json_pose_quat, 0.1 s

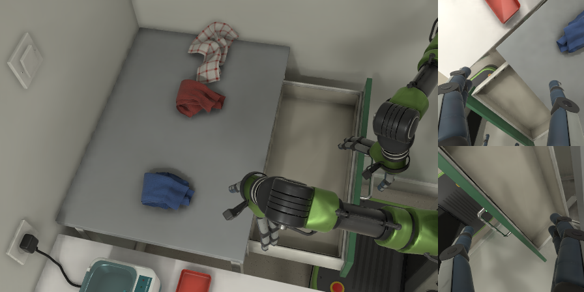R 191 -23 178, 36 -23 -90, 77 -47 43, 126, tips 0 -74 146, 12 72 147, -12 72 147. L 421 226 282, 14 1 -99, 73 -67 10, 126, tips 0 76 146, 12 -74 147, -12 -74 146. Base. Camera 304 627 1277, 20 -48 -85, -96 -28 -7
{"right": {"position": [0.191, -0.023, 0.178], "rotation": [0.193, 0.849, 0.480, 0.105], "gripper": 0.126, "thumb": [0.000, -0.074, 0.146], "index": [0.012, 0.072, 0.147], "middle": [-0.012, 0.072, 0.147]}, "left": {"position": [0.421, 0.226, 0.282], "rotation": [0.026, 0.912, 0.404, 0.067], "gripper": 0.126, "thumb": [0.000, 0.076, 0.146], "index": [0.012, -0.074, 0.147], "middle": [-0.012, -0.074, 0.146]}, "base": [0.000, 0.000, 0.000]}

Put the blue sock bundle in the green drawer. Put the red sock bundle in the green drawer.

{"right": {"position": [0.246, -0.050, 0.202], "rotation": [0.153, 0.903, 0.393, 0.078], "thumb": [0.000, -0.075, 0.146], "index": [0.012, 0.075, 0.146], "middle": [-0.012, 0.074, 0.146]}, "left": {"index": [0.012, -0.074, 0.146]}}
